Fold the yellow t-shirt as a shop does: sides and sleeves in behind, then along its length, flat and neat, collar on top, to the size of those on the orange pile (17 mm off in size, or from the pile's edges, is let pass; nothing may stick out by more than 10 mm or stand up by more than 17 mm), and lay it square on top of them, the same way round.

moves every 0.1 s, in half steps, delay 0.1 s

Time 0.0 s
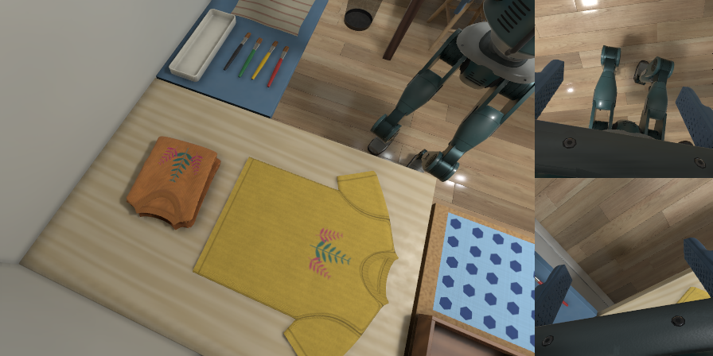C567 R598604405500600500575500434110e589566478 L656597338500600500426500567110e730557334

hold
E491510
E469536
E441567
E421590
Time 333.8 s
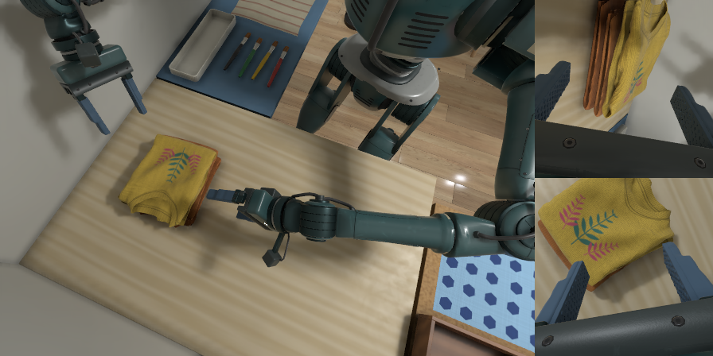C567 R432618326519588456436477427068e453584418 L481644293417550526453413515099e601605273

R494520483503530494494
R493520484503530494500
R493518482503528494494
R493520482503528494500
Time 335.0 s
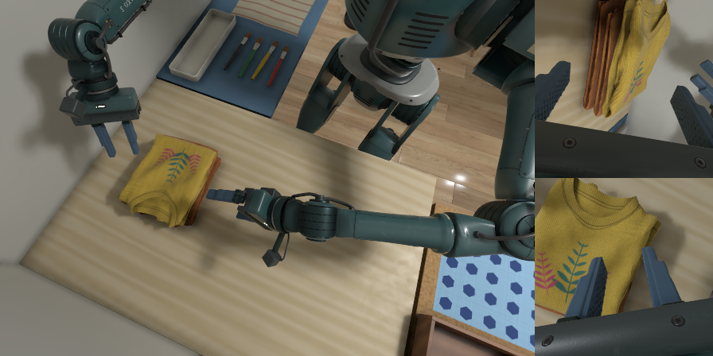C567 R428631315501588453403490480031e454588412 L481644293417550526453413515099e601605273

R497518483499528496494
R497518483499528496500
R497518483499528496494
R496518484499530496500
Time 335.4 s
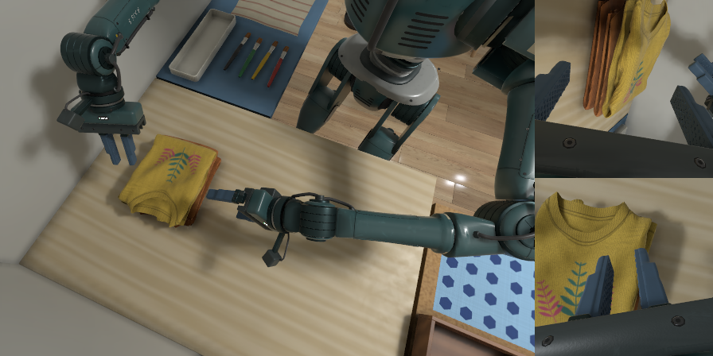C567 R428634312495588452400493498022e455589409 L481644293417550526453413515099e601605273

R497520486500530494493
R497522486500528494500
R496524487500528497500
R494528489500528497500
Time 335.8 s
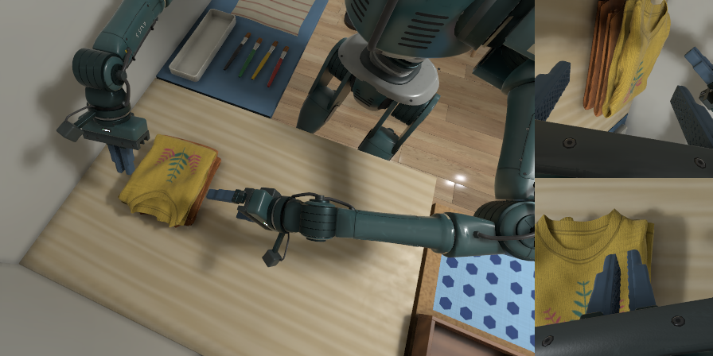C567 R427639309487588454403498522009e456590406 L481644293417550526453413515099e601605273

R494530489499526496500
R494532491500518497500
R497534494500506500503
R499528496500500500503
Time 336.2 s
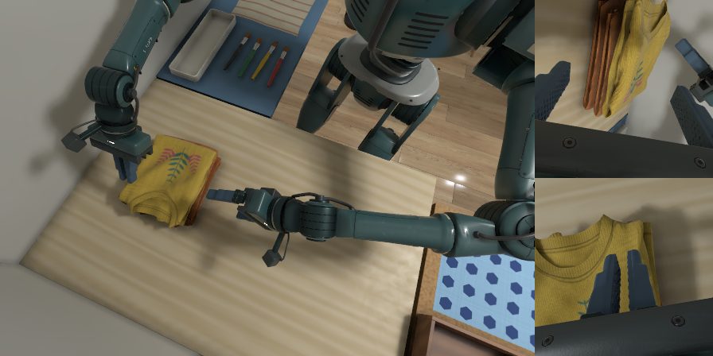C567 R426646306482588457407500537009e457593403 L481644293417550526453413515099e601605273

R499518499500500500495
R500510500
hold
hold
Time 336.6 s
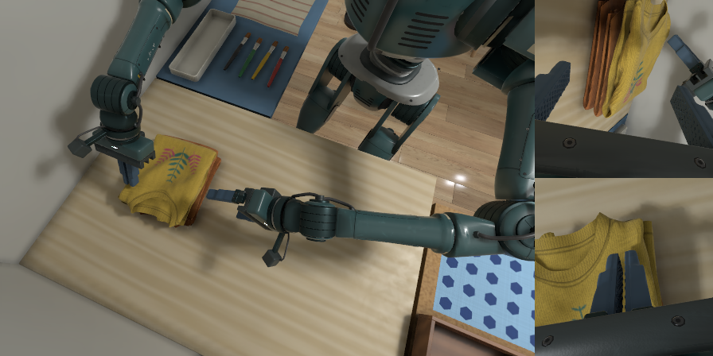C567 R426649306482588457407500537005e457595402 L481644293417550526453413515099e601605273

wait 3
R500502500
R499506499
R499510499499498499500
R500510500
R497510503
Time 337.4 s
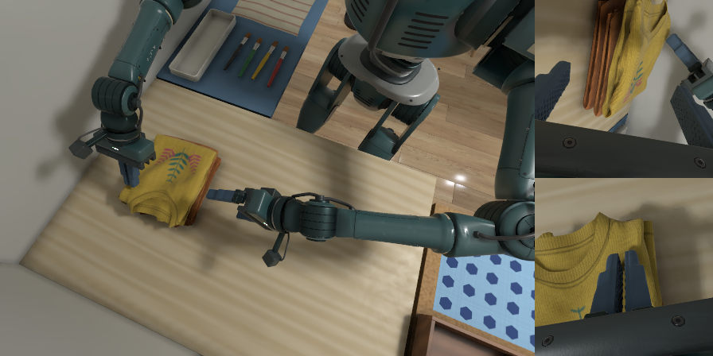C567 R426651306483588456407500537005e458595401 L481644293417550526453413515099e601605273

R496512504
R497512503500500500497
R497510503
R497508503
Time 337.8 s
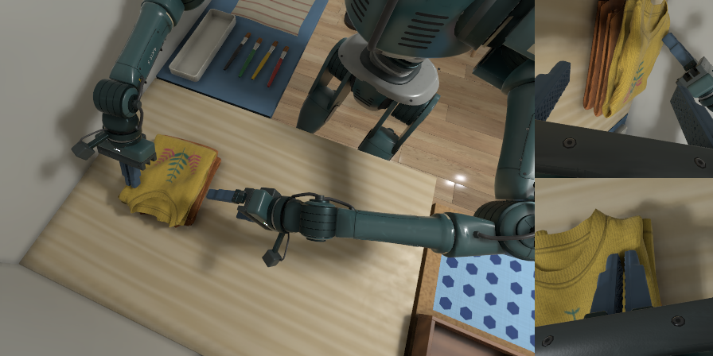C567 R425653306483588456407500536004e458596402 L481644293417550526453413515099e601605273

R499508501500500500507
R499508501
R497508500
R497506500
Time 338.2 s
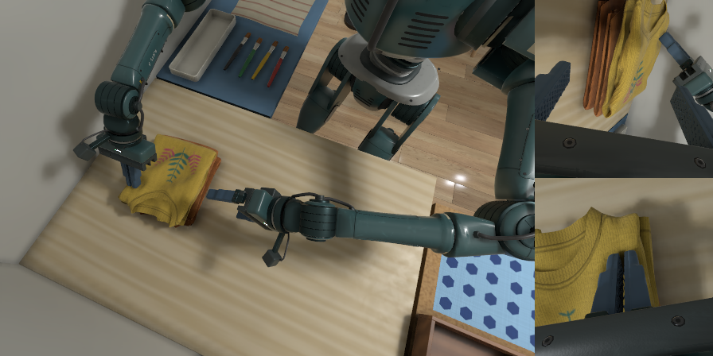C567 R425655307483588456407501536004e458597402 L481644293417550526453413515099e601605273

R499506501
R499504501
R499504501
R500504500
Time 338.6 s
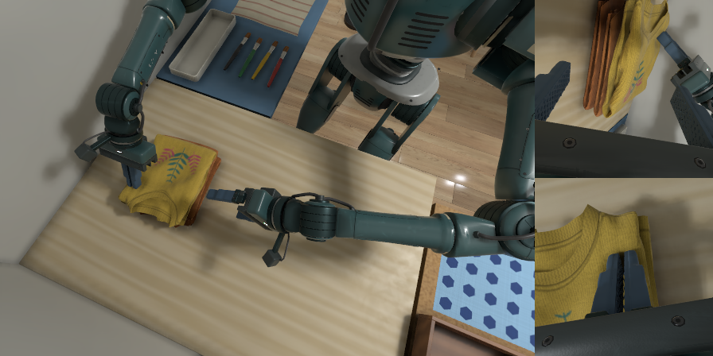C567 R424656307483588456407500536004e458598402 L481644293417550526453413515099e601605273

R500506500
R497506500
hold
hold
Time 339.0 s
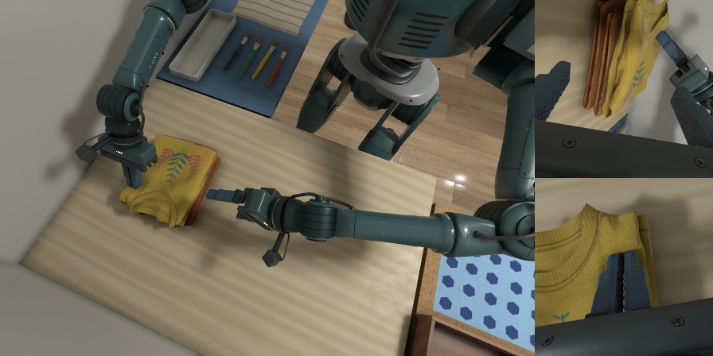C567 R424657307483588456407500536004e458598401 L481644293417550526453413515099e601605273

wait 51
R500494500
R501488501
R500482503500502503500
R501480504
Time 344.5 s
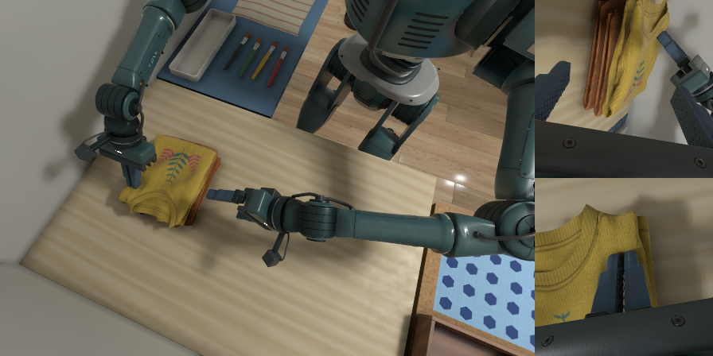C567 R424656307483588456407500536004e458598402 L481644293417550526453413515099e601605273

R504478504
R507478507e493482513
R510480510
R515484513
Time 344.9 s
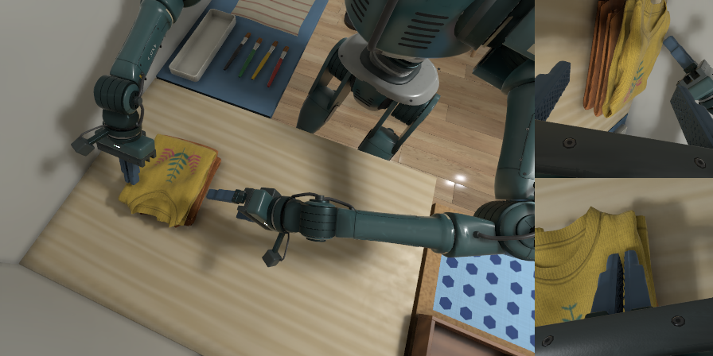C567 R425651308482588456407499537004e457595404 L481644293417550526453413515099e601606273

R517492514
R517498514
R515502513
R514502511
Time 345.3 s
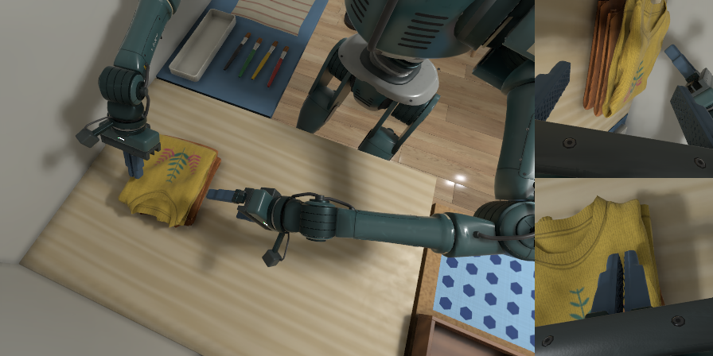C567 R428649311482588456407499537004e456594408 L481644293417550526453413515099e601606273

R511502509
R507502504
R503502503
hold
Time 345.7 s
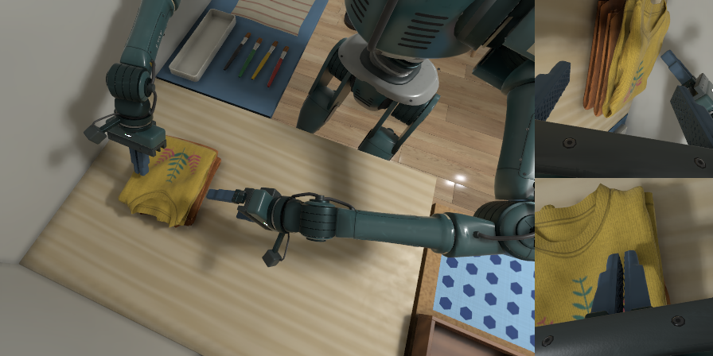C567 R430649313482588456407499537004e455594410 L481644293417550526453413515099e601606273

hold
R501500499
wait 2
R500504500
R500508500501500499500
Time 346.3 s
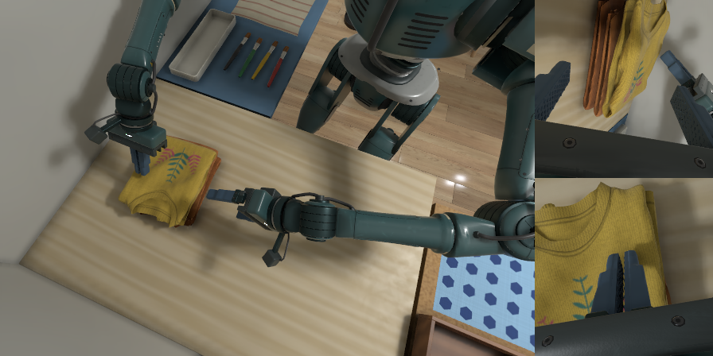C567 R431649313482588456407499537004e455594411 L481644293417550526453413515099e601606273

R500512500
R499510499500500497500
R496510501
R496510501
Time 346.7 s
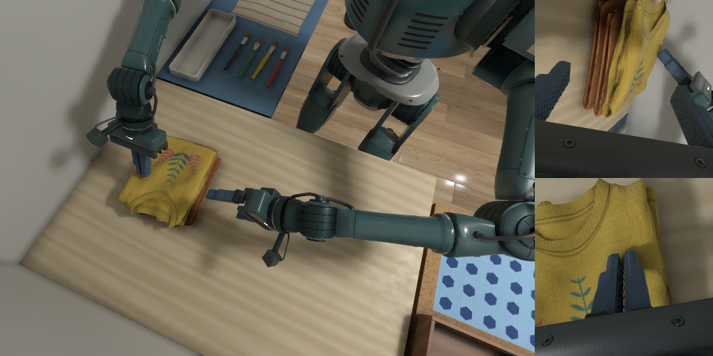C567 R431651313483589457407500537004e456595410 L481644293417550526453413515099e601606273

R494512503
R494512503
R496510504
R496510504
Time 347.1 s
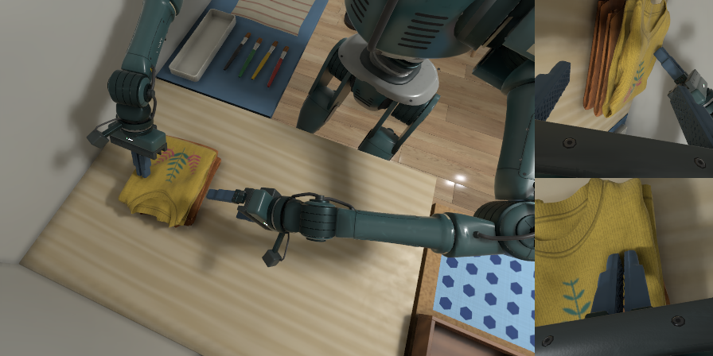C567 R429654313483588456407501537004e456596410 L481644293417550526453413515099e601606273

R494508503
R496508501
R497506503
R497506503
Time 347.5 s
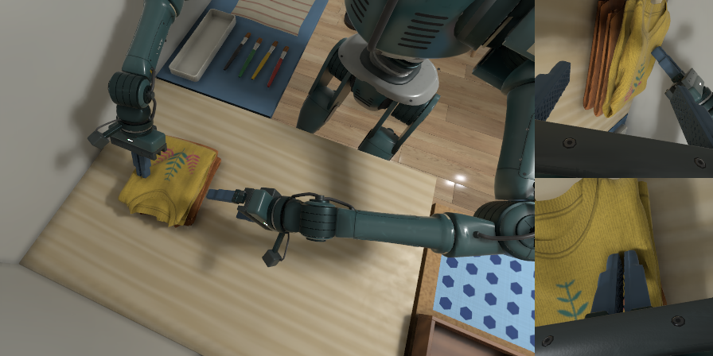C567 R429656314483588456407501537004e456596410 L481644293417550526453413515099e601606273

R494504503
R496504501
R496504501
R497504503
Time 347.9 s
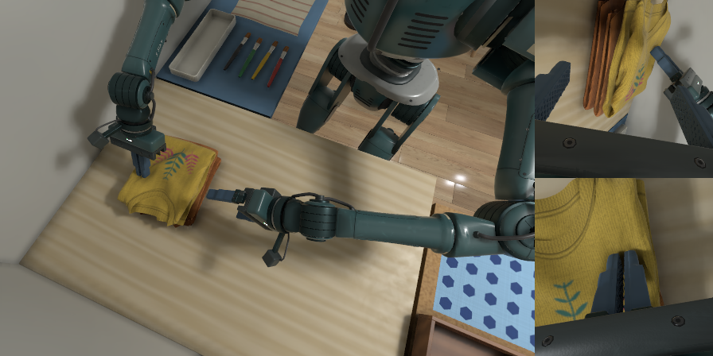C567 R428657314483588456407501537004e456597410 L481644293417550526453413515099e601606273

R499504501
hold
hold
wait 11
R500494500
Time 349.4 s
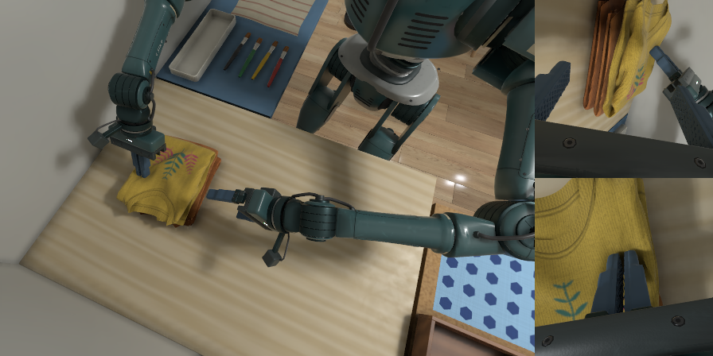C567 R427657315483588456407501537004e456597410 L481644293417550526453413515099e601606273

R499486499
R499480499500498503500
R497476497
R496476493
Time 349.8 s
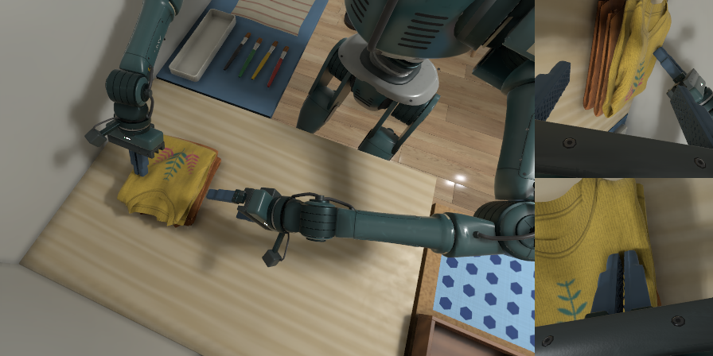C567 R427654315483588456407500536004e456596411 L481644293417550526453413515099e601606273

R496478487
R494482480
R492484475
R490490473
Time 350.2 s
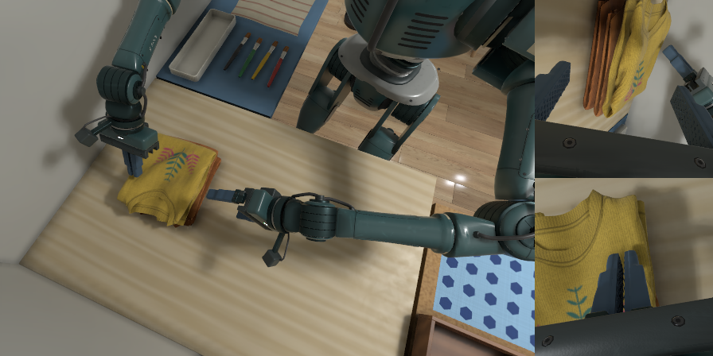C567 R426650311483588456407500536004e456594408 L481644293417550526453413515099e601606273

R489494474
R489498474
R490500476
R490504479
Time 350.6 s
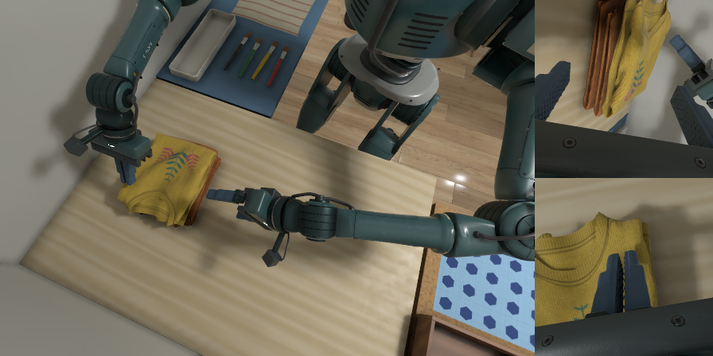C567 R424649306483588456407500536004e457594402 L481644293417550526453413515099e601606273

R492504480
R494504486
R494502491
hold
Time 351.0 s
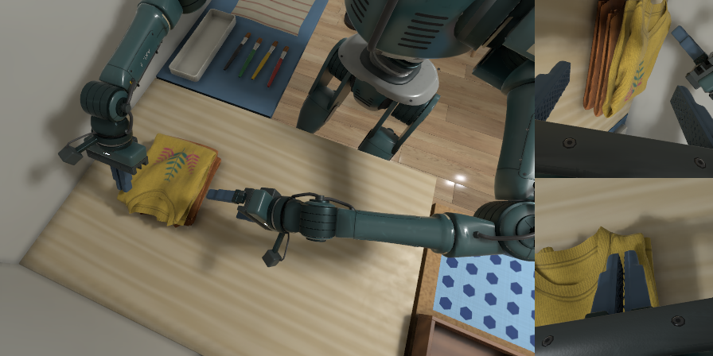C567 R422650302483588456407500536004e459594397 L481644293417550526453413515099e601606273

R499500499
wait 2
R499502501
R499506504500502500500
R497510506
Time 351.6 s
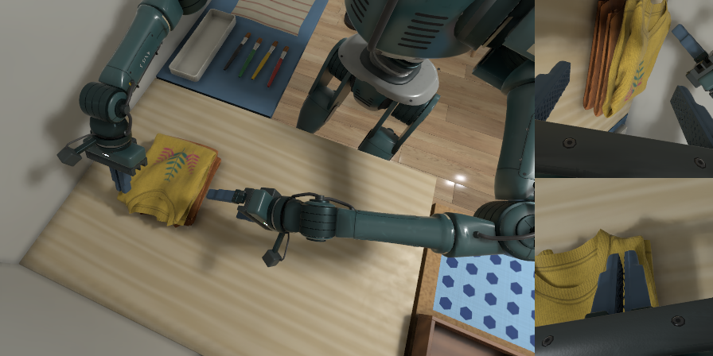C567 R422650302483588456407500536004e459594396 L481644293417550526453413515099e601606273

R499512504
R500512503
R501512501
R500512500
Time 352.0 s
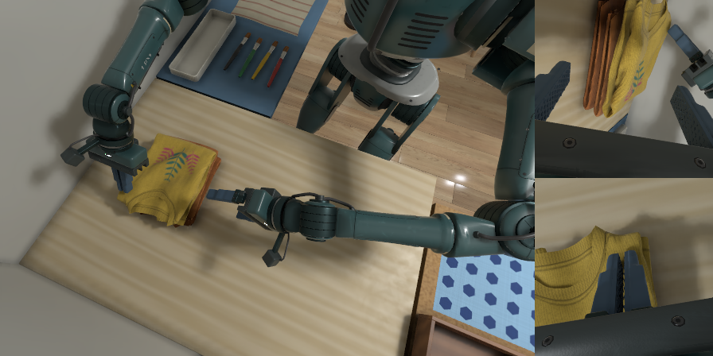C567 R422652303482588456407500537004e459595396 L481644293417550526453413515099e601606273

R500512500
R500512500
R500510500
R500510500
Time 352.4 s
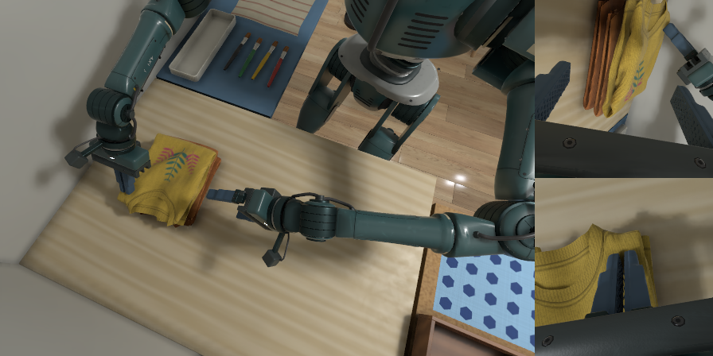C567 R422655303482588456407500537004e459597396 L481644293417550526453413515099e601606273

R500508500
R500508500
R500506500
R500506500
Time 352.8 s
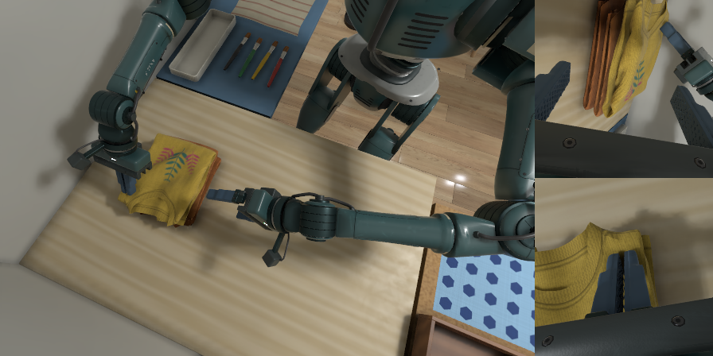C567 R422656303482588457407500537004e460597396 L481644293417550526453413515099e601606273

R500506500
R500506500
R500506500
hold
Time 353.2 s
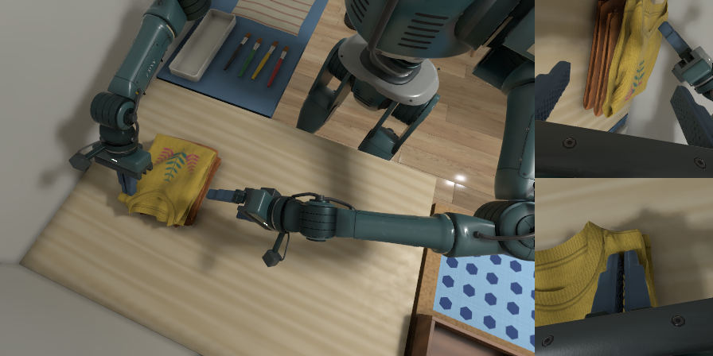C567 R422657303482588456407500537004e460598396 L481644293417550526453413515099e601606273

R500504500
R500504500
R500506500
hold
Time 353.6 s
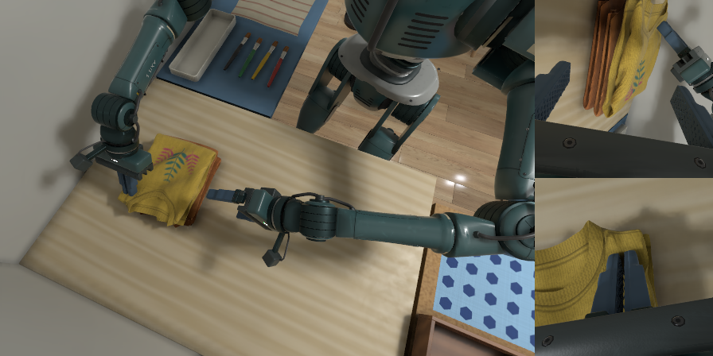C567 R422658303482588456407500537004e460598396 L481644293417550526453413515099e601606273

R500506500
R500500500
hold
hold
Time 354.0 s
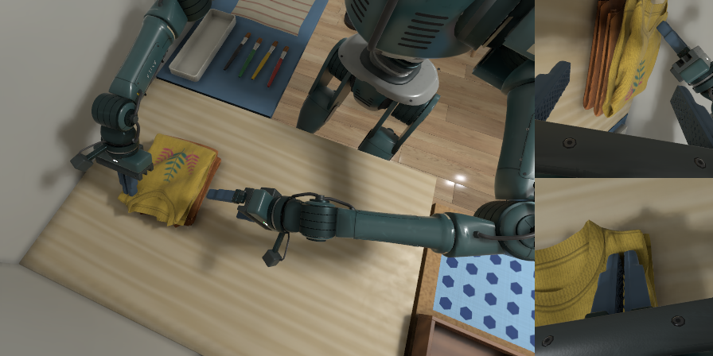C567 R422658303482588456407500537004e460598396 L481644293417550526453413515099e601606273

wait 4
R500496500
R501492499
R499484499
R499480499
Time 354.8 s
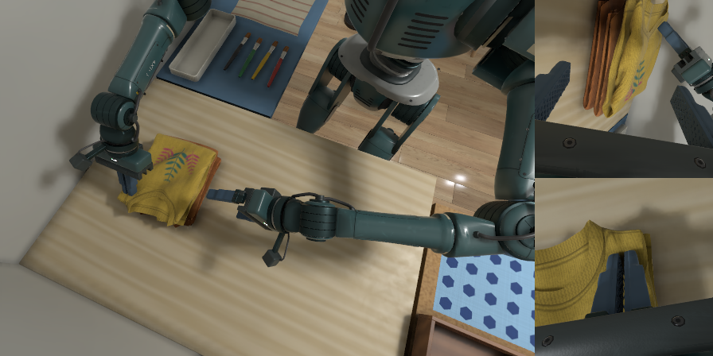C567 R422657303482588457407500537004e460598396 L481644293417550526453413515099e601606273

R500476500
R501476501
R501476504
R501480507
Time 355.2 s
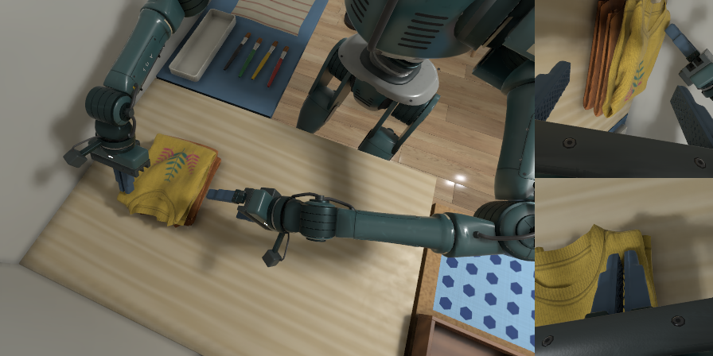C567 R422653303482588457407500537004e459596396 L481644293417550526453413515099e601606273

R503482508
R504484507
R503488506
R501492504
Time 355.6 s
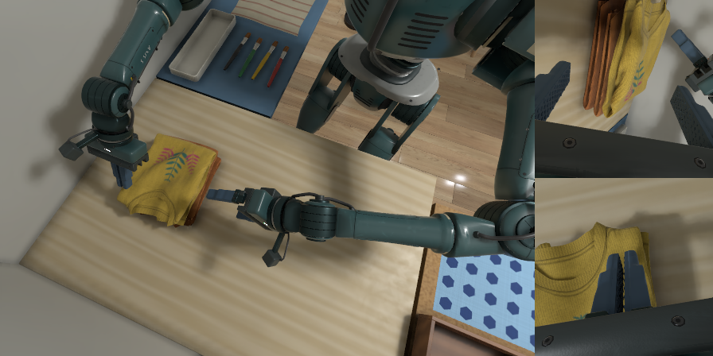C567 R422649305482588457407499537004e458594399 L481644293417550526453413515099e601606273

hold
hold
hold
R510498504
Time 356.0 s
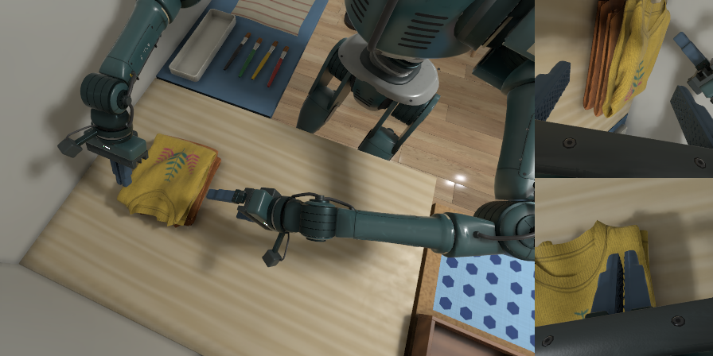C567 R423648305482588456407500537004e458594400 L481644293417550526453413515099e601606273

R518498510
R528496517499500499500
R538496521
R541496524501498499500
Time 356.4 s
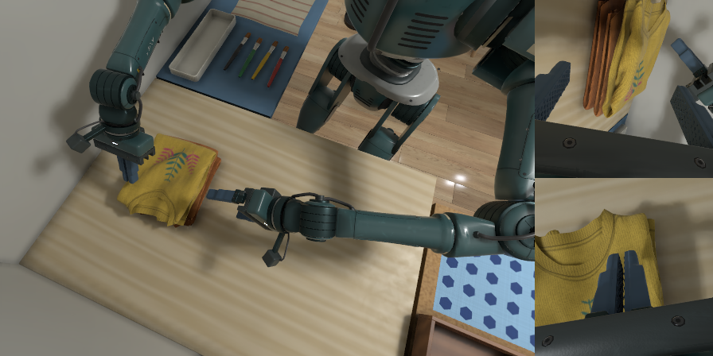C567 R427647308483588456407500537004e457593403 L481644293417550526453413515099e601606273

R541498521
R540498520
R542500520
R541500521
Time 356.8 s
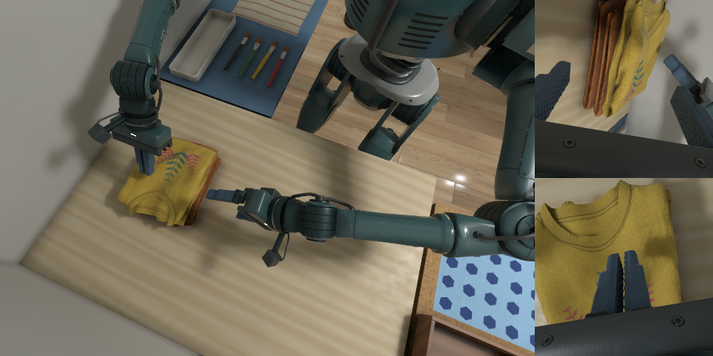C567 R436646312483588456407500536004e455593410 L481644293417550526453413515099e601606273

R542500520499500499500
R544502521
R548504523
R547506521
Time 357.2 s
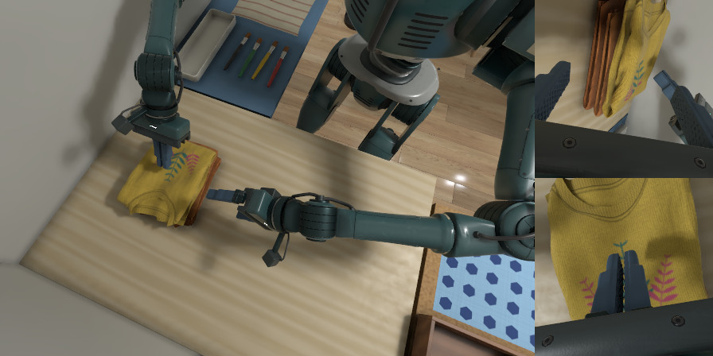C567 R445646317483588456407501536004e455593416 L481644293417550526453413515099e601606273

R548508520
R544512519
R537514514
R524518510
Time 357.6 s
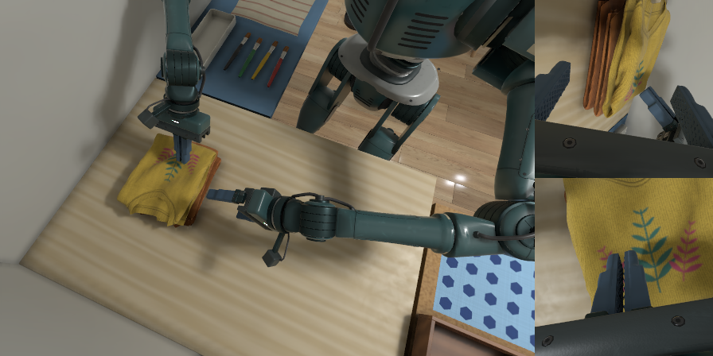C567 R455648321483588456407501536004e455594420 L481644293417550526453413515099e601606273

R516520507
R508518506
R504516501
hold
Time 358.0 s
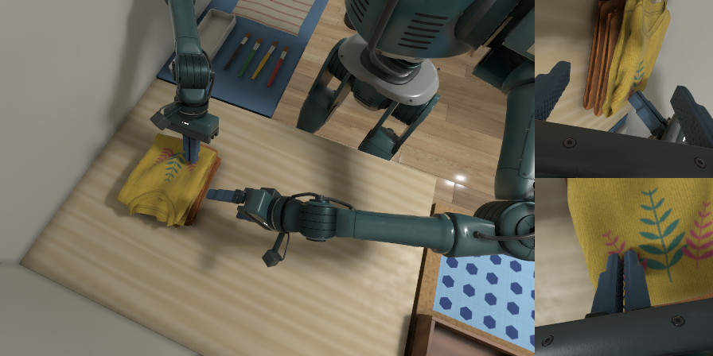C567 R458652323483588456407501536004e455596421 L481644293417550526453413515099e601606273

hold
R500500500
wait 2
R500504500
R500506500501500501500e499494496
R500508500
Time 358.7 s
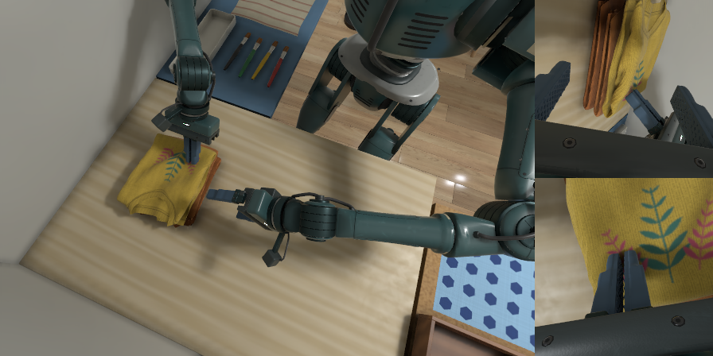C567 R458653322483588456407501536004e455597421 L481644293417550526453413515099e601606273

R500508500
R501510501
R500508500
R500506500
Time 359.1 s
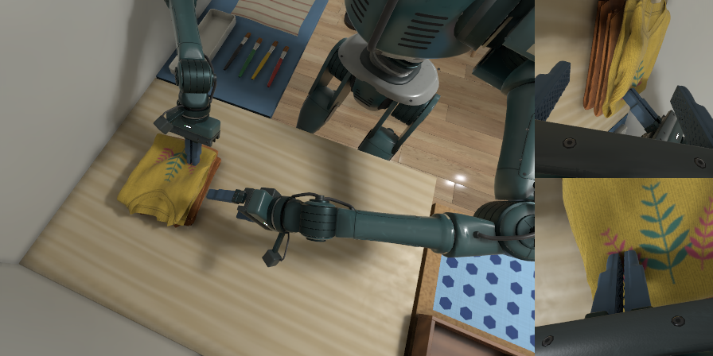C567 R458655322483588456407500536004e455596420 L481644293417550526453413515099e601606273

R500506500
hold
R500504500
R500504500
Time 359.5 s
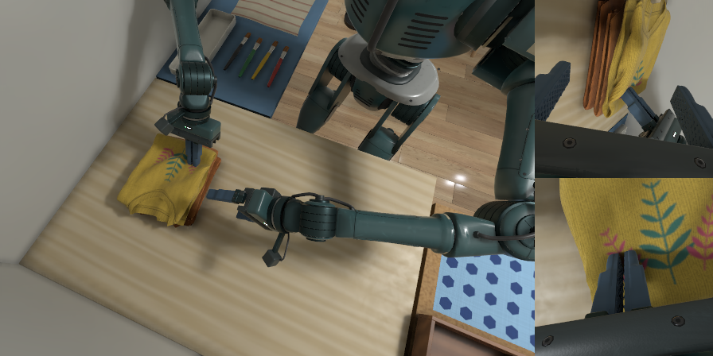C567 R458656322483588456407500536004e455597420 L481644293417550526453413515099e601606273

R500504500
R500504500
R500504500
R500504500
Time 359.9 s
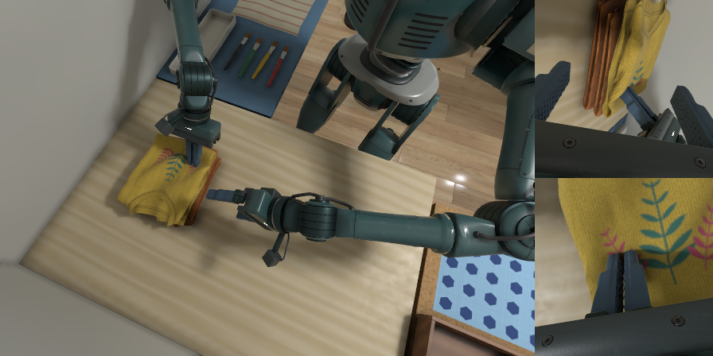C567 R458657322483588456407500536004e455597420 L481644293417550526453413515099e601606273

R500504500
R500504500
R500504500
R500504500
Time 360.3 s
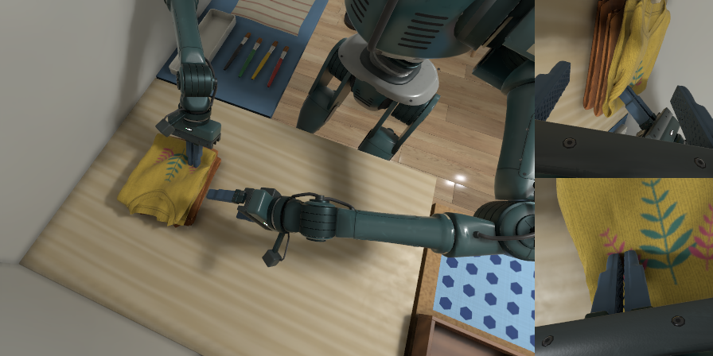C567 R458658322483588456407500536004e455598420 L481644293417550526453413515099e601606273

R499506501
hold
R500506500
R500506500
